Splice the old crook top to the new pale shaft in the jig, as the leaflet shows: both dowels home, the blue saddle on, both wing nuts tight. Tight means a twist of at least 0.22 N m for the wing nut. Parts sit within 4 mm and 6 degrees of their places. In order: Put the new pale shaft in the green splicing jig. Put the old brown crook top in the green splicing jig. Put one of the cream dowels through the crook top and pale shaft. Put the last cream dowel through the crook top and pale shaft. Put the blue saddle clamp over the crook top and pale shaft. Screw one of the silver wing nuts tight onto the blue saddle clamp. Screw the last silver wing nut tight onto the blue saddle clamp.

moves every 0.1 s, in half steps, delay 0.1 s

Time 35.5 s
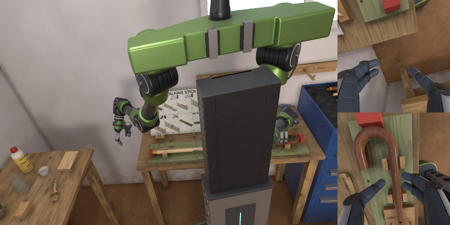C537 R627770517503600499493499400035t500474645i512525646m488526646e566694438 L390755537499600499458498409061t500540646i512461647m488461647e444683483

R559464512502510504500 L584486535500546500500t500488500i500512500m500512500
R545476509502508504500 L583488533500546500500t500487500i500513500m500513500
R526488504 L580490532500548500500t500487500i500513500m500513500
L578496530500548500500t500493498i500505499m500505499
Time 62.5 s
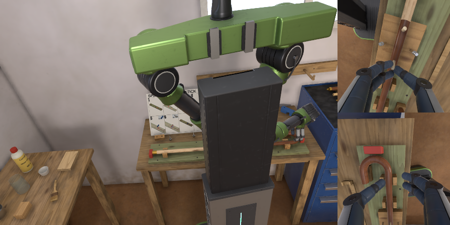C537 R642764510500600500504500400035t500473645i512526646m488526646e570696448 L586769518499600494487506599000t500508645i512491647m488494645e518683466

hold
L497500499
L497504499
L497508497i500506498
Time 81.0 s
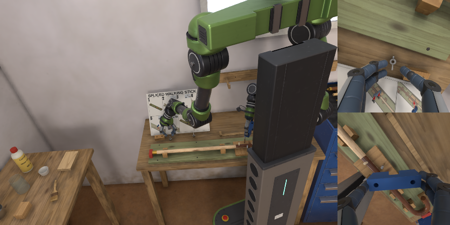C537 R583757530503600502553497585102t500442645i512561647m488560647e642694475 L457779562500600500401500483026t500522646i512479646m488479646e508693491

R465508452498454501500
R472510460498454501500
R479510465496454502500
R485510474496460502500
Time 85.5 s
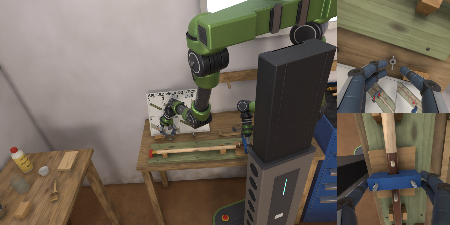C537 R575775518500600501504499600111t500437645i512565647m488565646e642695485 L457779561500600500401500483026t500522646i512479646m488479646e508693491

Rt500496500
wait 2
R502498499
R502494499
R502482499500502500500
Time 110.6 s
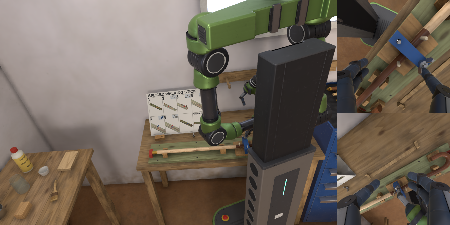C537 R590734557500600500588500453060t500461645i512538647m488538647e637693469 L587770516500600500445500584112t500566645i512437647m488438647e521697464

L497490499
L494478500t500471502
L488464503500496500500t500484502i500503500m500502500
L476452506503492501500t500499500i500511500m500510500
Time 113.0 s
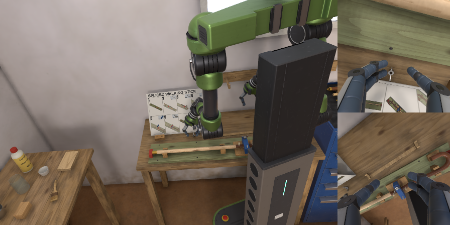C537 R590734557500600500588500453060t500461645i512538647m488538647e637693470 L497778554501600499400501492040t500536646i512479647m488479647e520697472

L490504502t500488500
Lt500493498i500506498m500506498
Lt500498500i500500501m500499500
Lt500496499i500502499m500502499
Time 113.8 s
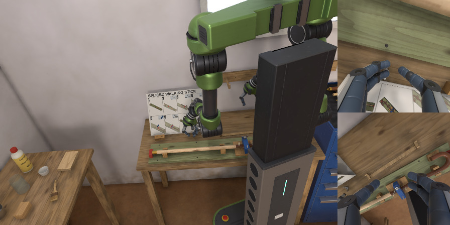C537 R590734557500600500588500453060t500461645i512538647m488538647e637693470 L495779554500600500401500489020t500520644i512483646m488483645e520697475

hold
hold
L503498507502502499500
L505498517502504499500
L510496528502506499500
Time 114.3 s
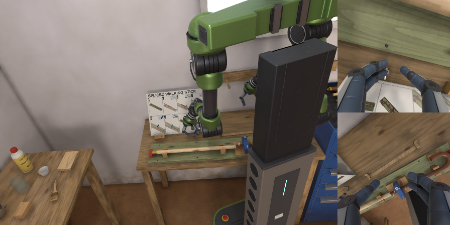C537 R590734557500600500588500453060t500461645i512538647m488538647e637693470 L495779555500600500401500489026t500522645i512479646m488479647e520697475

L512498534500506500500
L511498532500506500500
L509500527501506502500
hold
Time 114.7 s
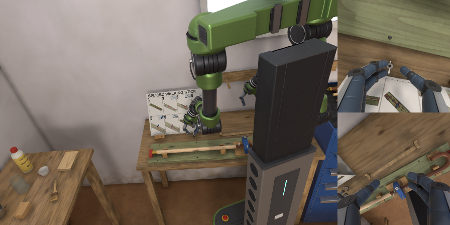C537 R590734557500600500588500453060t500461645i512538647m488538647e637693470 L496779560500600500400500492026t500522646i512479646m488479647e520696480

hold
hold
hold
hold
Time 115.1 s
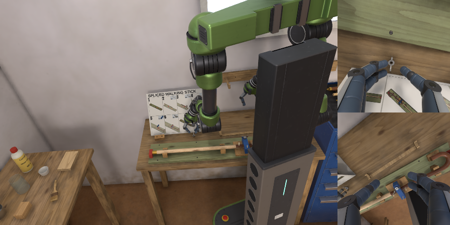C537 R590734557500600500588500453060t500461645i512538647m488538647e637693470 L497779562500600501400500494026t500522646i512479646m488479647e520696481

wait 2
L502506499
L503516501500502500500
L504530500
L504540500500502500500
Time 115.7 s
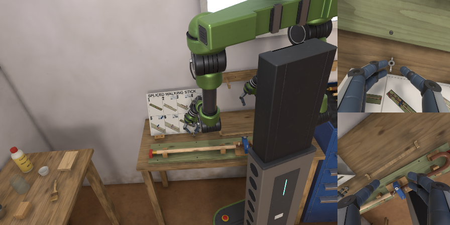C537 R590734557500600500588500453060t500461645i512538647m488538647e637693470 L497780562500600501400500494026t500522646i512479646m488479647e520696482

L504542498500502500500
L502536499
L500522500
L500512500
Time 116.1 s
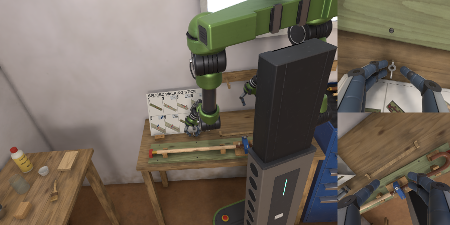C537 R590734557500600500588500453060t500461645i512538647m488538647e637693470 L498787563500600500400500496026t500522646i512479646m488479647e520695485

hold
hold
Lt500496500i500503500m500504500
Lt500495500i500504500m500505500
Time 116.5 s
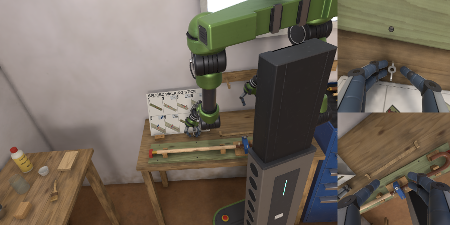C537 R590734557500600500588500453060t500461645i512538647m488538647e637693470 L498789563500600501400500496026t500522646i512479646m488479647e520695486

Lt500495500i500504500m500505500
Lt500495500i500504500m500505500
Lt500495500i500504500m500505500
Lt500495500i500504500m500505500
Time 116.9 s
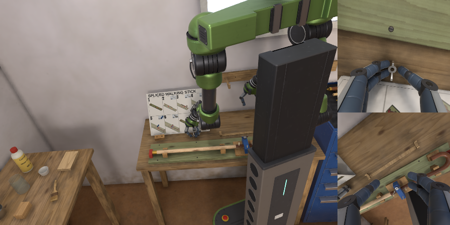C537 R590734557500600500588500453060t500461645i512538647m488538647e637693470 L498789563500600500400500496015t500516646i512484646m488485647e520695486

Lt500495500i500504500m500505500
L501498497t500500499i500504501m500501500
L501494497t500500499i500505500m500500499
L501484497t500495498i500502499m500504498
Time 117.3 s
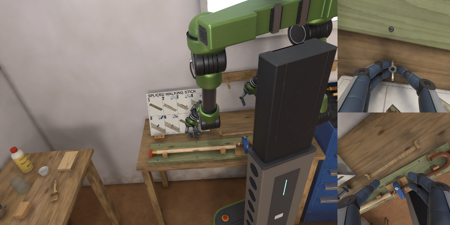C537 R590734557500600500588500453060t500461645i512538647m488538647e637693470 L498788563500600500400500496011t500515646i512487647m488487647e520695486

L499472498t500491497i500502498m500507498
L499464498t500493498i500501498m500505498
L499462498i500503499m500505499
L502466499i500504499
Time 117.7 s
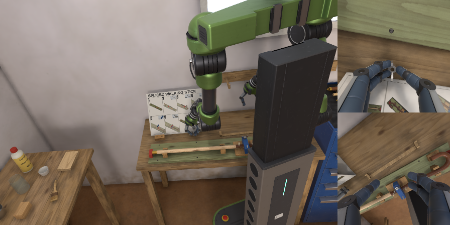C537 R590734557500600500588500453060t500461645i512538647m488538647e637693470 L498784563500600500400500496009t500513645i512487646m488487647e520695484

L502474499
L501486497
hold
hold
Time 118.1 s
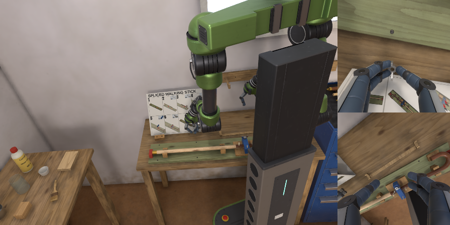C537 R590734557500600500588500453060t500461645i512538647m488538647e637693470 L498780563500600500400500496009t500513645i512487647m488487647e520696482

hold
Li500504498m500506498
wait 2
L510492494499502498500
L522484484499506498500m500507497
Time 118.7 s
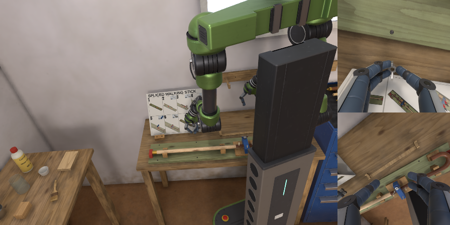C537 R590734557500600500588500453060t500461645i512538647m488538647e637693470 L498780563500600500400500496009t500513645i512487646m488487647e520696482

L543472469499510498500
L563462454502514499500t500494498i500504498
L584454441501518497500
L597452431501520497500i500505498
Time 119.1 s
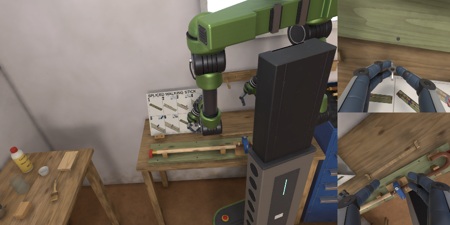C537 R590734557500600500588500453060t500461645i512538647m488538647e637693470 L504776559500600500400500501008t500513645i512488646m488488647e521697475

L606452428498522496500
L609456424498524496500
L611462423498524494500
L613468423498524494500
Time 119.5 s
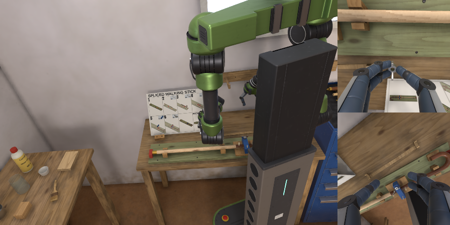C537 R590734556500600500588500453060t500461645i512538647m488538647e637693470 L522767547501600501401501514008t500513645i512488646m488488647e520697461

L613474423498524494500
L615478422498524496500
L615484422498526494500
L617490421498526494500
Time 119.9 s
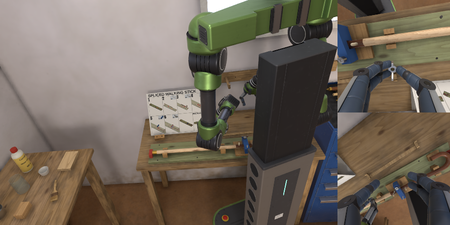C537 R590734557500600500588500453060t500461645i512538647m488538647e637693470 L542762533503600500404503528008t500513645i512488646m488488647e515697454

L617496421498526494500
L616502424498524494500
L607508429496522495500
L593510437497518497500
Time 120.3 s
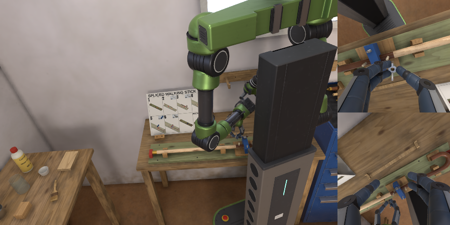C537 R590734556500600500588500453060t500461645i512538647m488538647e637693470 L563761520505600499410505543008t500513645i512488646m488488647e512697456

L570510454497514497500
L548508469498510496500
L524506484
L510502492
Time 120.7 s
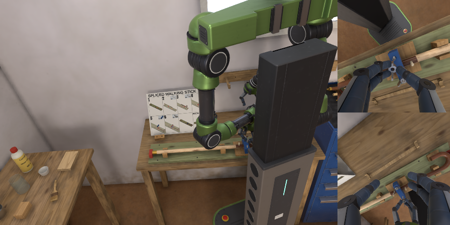C537 R590734557500600500588500453060t500461645i512538647m488538647e637693470 L576763511506600497414507551008t500513645i512488646m488488647e514697460

hold
hold
hold
hold
hold
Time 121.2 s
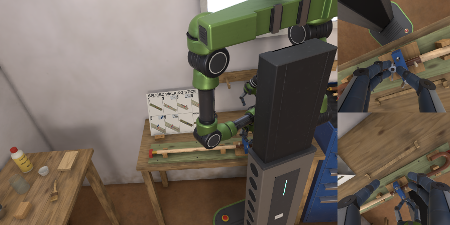C537 R590734557500600500588500453060t500461645i512538647m488538647e637693470 L578763510507600497415508552008t500513645i512488646m488488647e514697460

hold
hold
L498500501
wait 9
L499502498501500502500
L497504497
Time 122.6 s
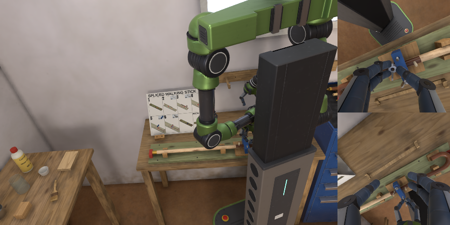C537 R590734557500600500588500453060t500461645i512538647m488538647e637693470 L577763510507600497415508552008t500513645i512488646m488488647e514697460

L494506496503500503500
L491508495503500503500
L491508495503498503500
L490508496503498503500
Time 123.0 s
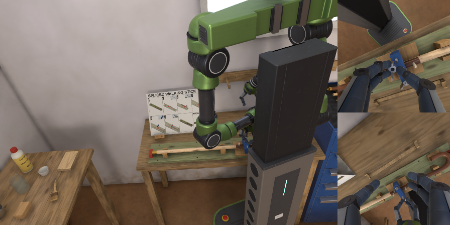C537 R590734557500600500588500453060t500461645i512538647m488538647e637693470 L576764510505600498415505552008t500513645i512488646m488488647e514697460

L491508495504498505500
L491508495
L493506494503500503500
L494506496
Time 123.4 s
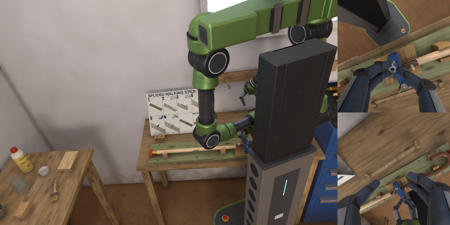C537 R590734557500600500588500453060t500461645i512538647m488538647e637693470 L575766509503600500414502551008t500513645i512488646m488488647e513697460

L497506497
L499508498
L499508498
L500508500
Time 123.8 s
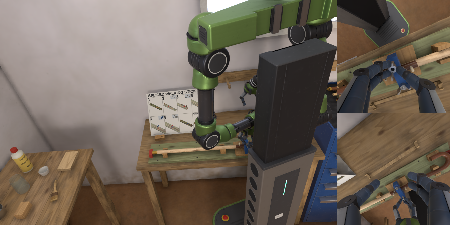C537 R590734556500600500588500453060t500461645i512538647m488538647e637693470 L574767509502600501414502552008t500513645i512488646m488488647e513697460

L500508500
L500510500
L499510498
L499510498
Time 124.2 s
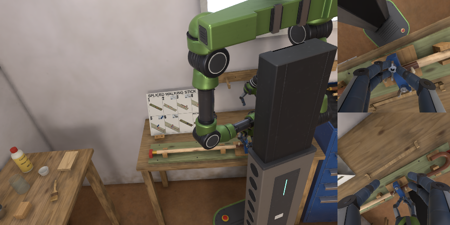C537 R590734557500600500588500453060t500461645i512538647m488538647e637693470 L574769509502600501414502552008t500513645i512488646m488488647e513697460

L499508498
L502506499500508500500
L499500498500500500500
L499502498
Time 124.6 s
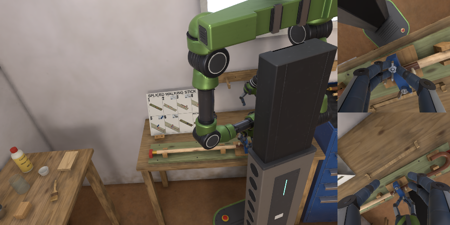C537 R590734556500600500588500453060t500461645i512538647m488538647e637693470 L574770509502600501415502553008t500513645i512488645m488489646e513697460

hold
hold
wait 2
L500504500500514500500
L500504500500530500500
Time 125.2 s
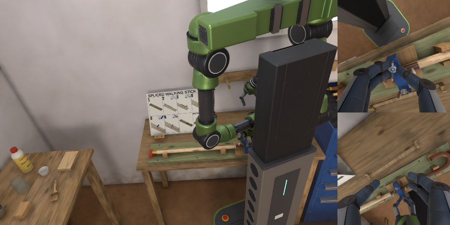C537 R590734556500600500588500453060t500461645i512538647m488538647e637693470 L574770509502600501414502551008t500513645i512488646m488488646e513697460

L500504500501542502500
L499504498501546502500
L499504498500546500500
L499502498500544500500
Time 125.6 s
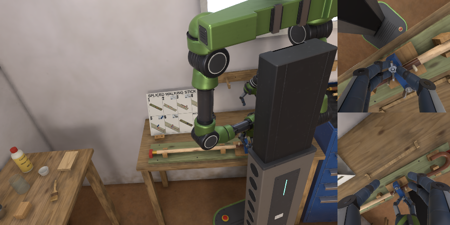C537 R590734556500600500588500453060t500461645i512538647m488538647e637693470 L574770509502600500427501568008t500513645i512488646m488489646e511697459

L499502498502532499500
hold
hold
hold
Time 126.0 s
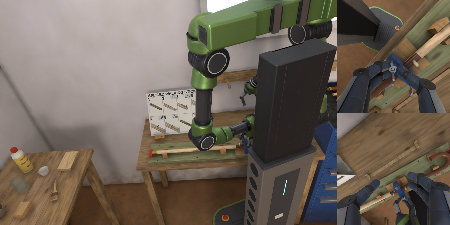C537 R590734556500600500588500453060t500461645i512538647m488538647e637693470 L575770509502600501442501581008t500513645i512488646m488489646e508696458

L498498494t500495498i500503499m500503499
L498496490499500503500t500498500i500501500m500501500
L504496483t500501500i500499500m500499500
L510496478500500504500
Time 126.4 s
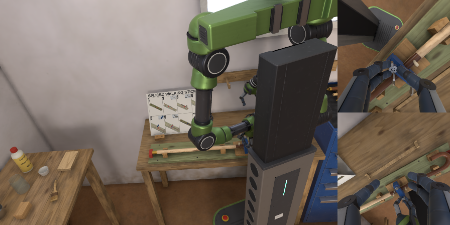C537 R590734557500600500588500453060t500461645i512538647m488538647e637693470 L575770509502600501442500582010t500515646i512488646m488489646e507696458

L518498475t500500499i500497500m500498500
L522500474t500496498i500499500m500499500
L527500471t500497498i500494500m500494500
L532500472t500494497i500494500m500493500
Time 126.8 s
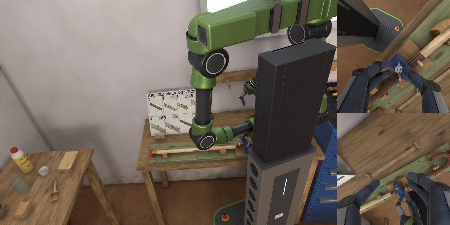C537 R590734557500600500588500453060t500461645i512538647m488538647e637693470 L577769506500600501442499582024t500528648i512486646m488488646e509697459

L540500470t500498496i500486500m500485500
L546500470t500501496i500479501m500479501
L550500470t500506497i500474501m500474501
L548500469t500510497i500472500m500473500
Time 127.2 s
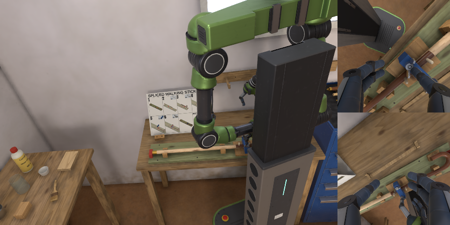C537 R590734557500600500588500453060t500461645i512538647m488538647e637693470 L582769503500600502442499582062t500548645i512468647m488469647e512697461

L541500457t500517499i500472500m500473500
L528500447t500517499i500482499m500480499
L500500442t500514499m500489499
L471500447t500507500
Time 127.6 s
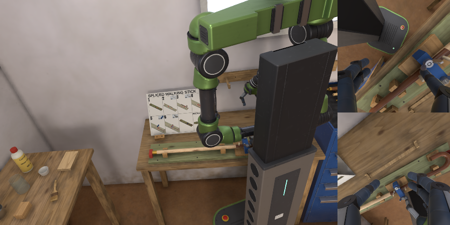C537 R590734556500600500588500453060t500461645i512538647m488538647e637693470 L589769495500600501443499582111t500568643i512439647m488440647e517697463

L446500468498500501500t500502501i500499500
L433500495t500499501
L438502528t500498501
L460500554t500499501
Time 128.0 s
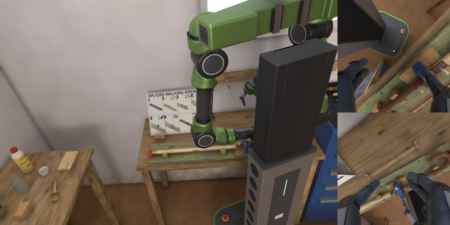C537 R590734556500600500588500453060t500461645i512538647m488538647e637693470 L581769490500600500443500582114t500568645i512437646m488438647e509697462

L494500563t500500501
L527500560t500499500
L556500535
L567500509t500498500
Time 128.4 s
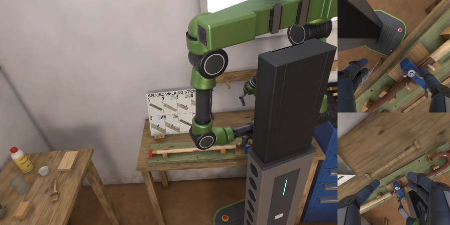C537 R590734556500600500588500453060t500461645i512538647m488538647e637693470 L580770501500600500442500582112t500567645i512437646m488438647e509697460

L560498473t500497500
L540498446
L507500434t500496501
L476500436t500496501
